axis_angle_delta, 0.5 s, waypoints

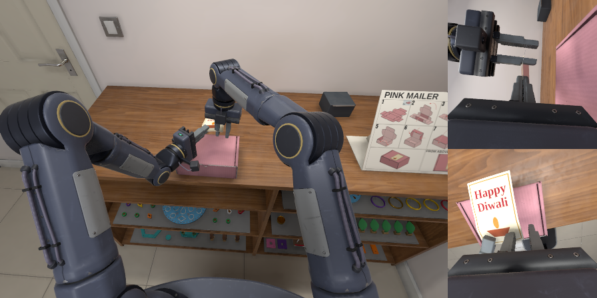R 597 48 160, 0 4 -100, -16 -99 -4, 23. L 599 108 173, 83 -55 0, 0 0 -100, 0. Base. Camera 53 7 684, 67 4 -74, 7 -100 0

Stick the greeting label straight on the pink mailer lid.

right position: 0.1 1.2 2.7; rotation: 0.32 -0.11 -0.94 1.0; gripper: 2.4
left position: 0.0 0.2 -0.1; rotation: 0.17 0.18 0.97 1.2; gripper: 0.0
base: 0.0 0.0 0.0
